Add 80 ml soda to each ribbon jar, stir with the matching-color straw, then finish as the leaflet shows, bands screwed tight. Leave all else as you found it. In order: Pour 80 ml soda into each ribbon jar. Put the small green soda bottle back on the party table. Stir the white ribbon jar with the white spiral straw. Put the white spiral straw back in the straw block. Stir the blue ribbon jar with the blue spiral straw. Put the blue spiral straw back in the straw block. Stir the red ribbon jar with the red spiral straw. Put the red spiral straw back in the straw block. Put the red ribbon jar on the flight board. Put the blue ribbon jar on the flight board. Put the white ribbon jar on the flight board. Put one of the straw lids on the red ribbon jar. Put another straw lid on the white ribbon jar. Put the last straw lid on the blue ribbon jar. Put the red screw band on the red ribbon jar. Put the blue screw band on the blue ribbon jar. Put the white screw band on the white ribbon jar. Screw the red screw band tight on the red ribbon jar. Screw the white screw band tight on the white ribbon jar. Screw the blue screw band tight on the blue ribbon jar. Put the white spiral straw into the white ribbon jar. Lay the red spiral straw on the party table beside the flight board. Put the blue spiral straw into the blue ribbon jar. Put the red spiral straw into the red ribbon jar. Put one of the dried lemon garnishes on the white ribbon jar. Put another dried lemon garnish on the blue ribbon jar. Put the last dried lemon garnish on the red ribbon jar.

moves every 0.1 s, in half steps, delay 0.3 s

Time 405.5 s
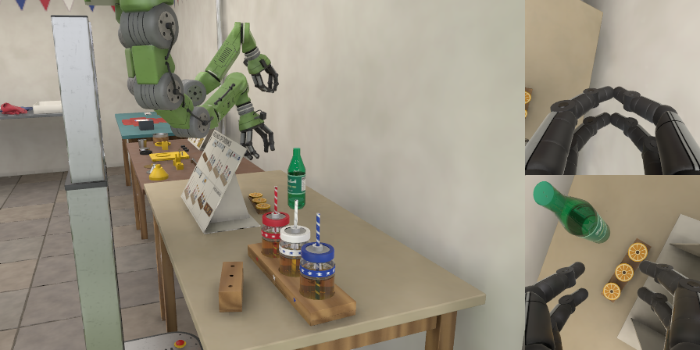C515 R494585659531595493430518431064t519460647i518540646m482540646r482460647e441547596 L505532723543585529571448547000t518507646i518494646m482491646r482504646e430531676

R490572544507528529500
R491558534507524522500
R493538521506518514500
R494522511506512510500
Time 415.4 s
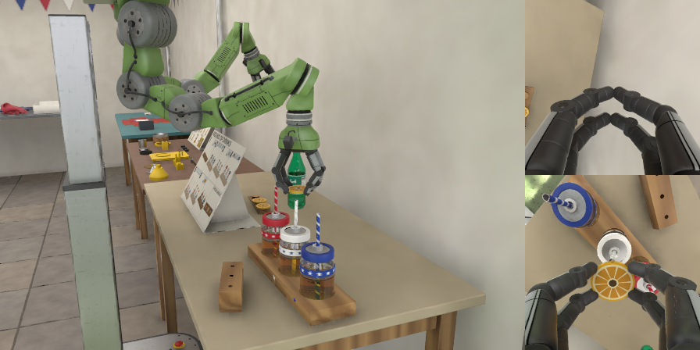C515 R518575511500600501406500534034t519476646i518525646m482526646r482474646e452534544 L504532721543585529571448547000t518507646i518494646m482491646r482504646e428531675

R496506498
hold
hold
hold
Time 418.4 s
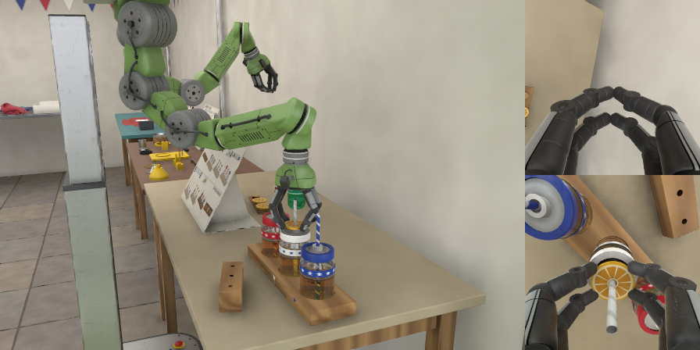C515 R516597509500600501406499534034t519476646i518525646m482526646r482474646e449544545 L505532721543585529571448547000t518507646i518494646m482491646r482504646e428531675

hold
Rt500506499i500490498m500489498r500510498
Rt500500499i500499500m500499500r500501500
Rt500499500i500501500m500501500r500499500
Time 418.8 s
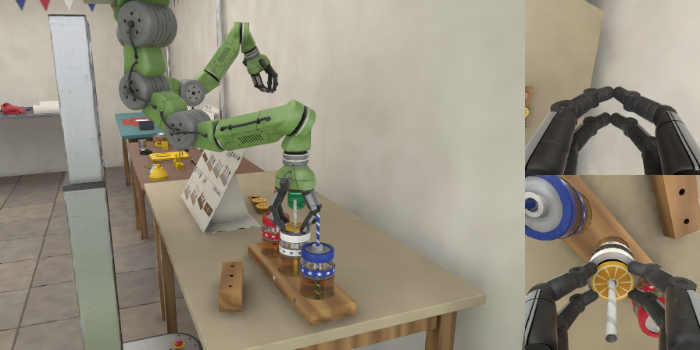C515 R516598509500600500406500534034t519476646i518525646m482526646r482474646e448544545 L504532721543585529571448547000t518507646i518494646m482491646r482504646e428531675

R497500501t500499500i500501500m500501500r500499500
Rt500498500i500502500m500502500r500498500
Rt500498500i500502500m500502500r500498500
Rt500490500i500509500m500509500r500491500
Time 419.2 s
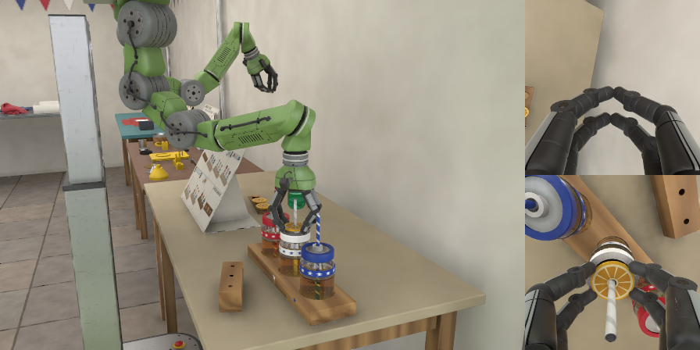C515 R516598509500600500406500534037t519474646i518527646m482528646r482472647e448544545 L504532721543585529571448547000t518507646i518494646m482491646r482504646e428531675

Rt500488500i500512500m500511500r500488500
Rm500509500r500490500
Ri500506500
hold
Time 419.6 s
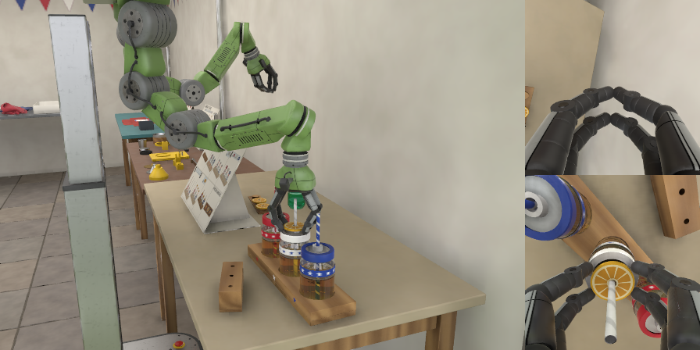C515 R516598509500600500406500534048t519468646i518532646m482533647r482468647e448544546 L505532721543585529571448547000t518507646i518494646m482491646r482504646e428531675

hold
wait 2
R498490499
R499478497
R498460495
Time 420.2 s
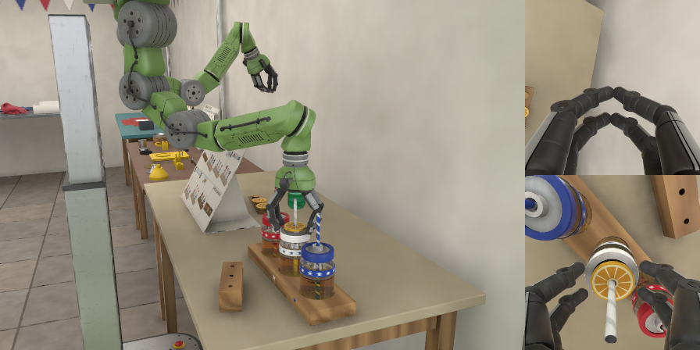C515 R516598509500600500406500534063t519460646i518540646m482539646r482460647e448544546 L505532721543585529571448547000t518507646i518494646m482491646r482504646e428531675

R499442493
R500432491
R501430489
R500430491
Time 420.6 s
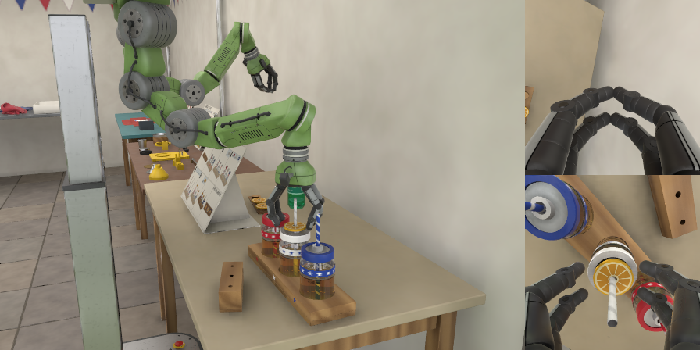C515 R516593509500600500406500534064t519460646i518540646m482539646r482460647e449543545 L505532721543585529571448547000t518507646i518494646m482491646r482504646e428531675

R498432495
R498450499
R497476501
hold
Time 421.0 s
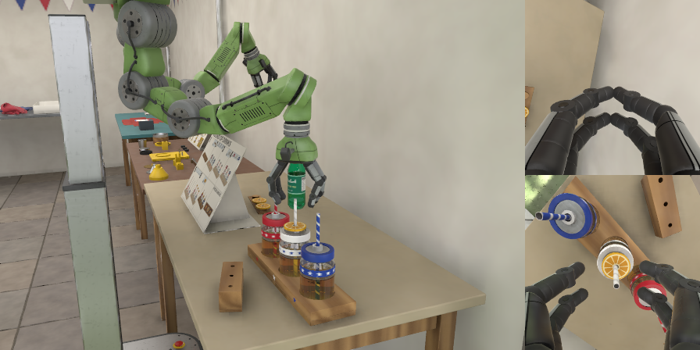C515 R516578507500600500406500534064t519460646i518540646m482540646r482460647e451536543 L504532721543585529571448547000t518507646i518494646m482491646r482504646e429531675

hold
R498500499 B500499500
B500493500
B500481500
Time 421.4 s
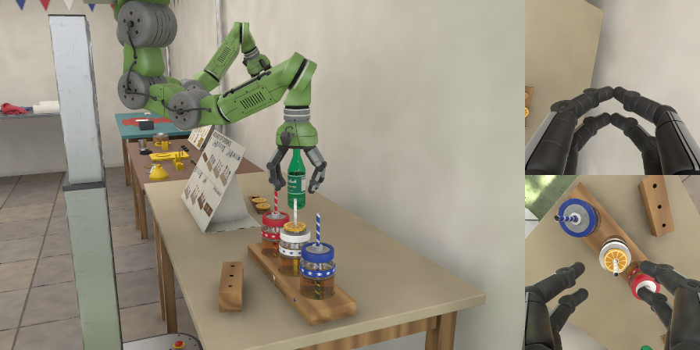C515 R516572506500600500406500534064t519460646i518540646m482540646r482460647e452532543 L504532721543585529571448547000t518507646i518494646m482491646r482504646e428531675

B501469500
B501458499
B501452499
B501449499
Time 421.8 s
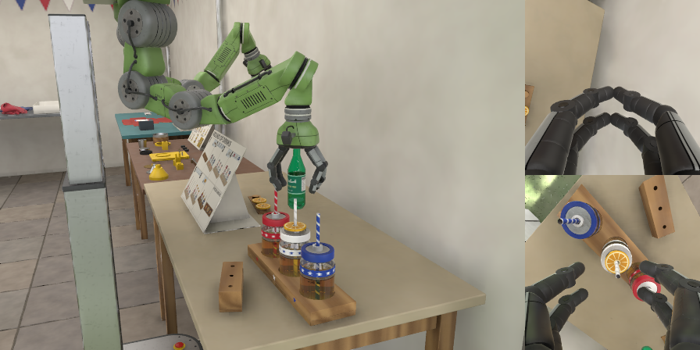C515 R517571504500600500406500534064t519460646i518540646m482540646r482460647e453532539 L505532720544585529571448547000t518507646i518494646m482491646r482504646e430531671

B501451499
B501456499
B501466499
B500479500
